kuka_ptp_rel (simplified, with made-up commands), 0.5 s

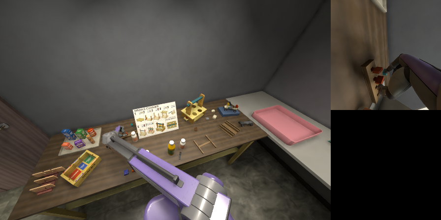R joints -36 74 214 -58 -58 31, 730 310 58, 20 -65 -73, 96 29 1, 18, tips 15 22 122, 15 73 123, 6 36 87, -9 31 78, -18 32 70. Torso joints 691. Base. Camera 36 147 897, 70 -23 -67, -31 -95 0

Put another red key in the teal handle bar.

PTP_REL {A1 0.52, A2 -0.68, A3 0.7, A4 -0.38, A5 0.54, A6 0.38}
GRIP(12.4)
SET_thumb({thumb_x 0.0, thumb_y 2.3, thumb_z -0.1})
SET_index({index_x 0.2, index_y -2.7, index_z 0.0})
SET_ring({ring_x -0.9, ring_y 0.1, ring_z 1.0})
SET_little({little_x 0.1, little_y -0.2, little_z 0.3})
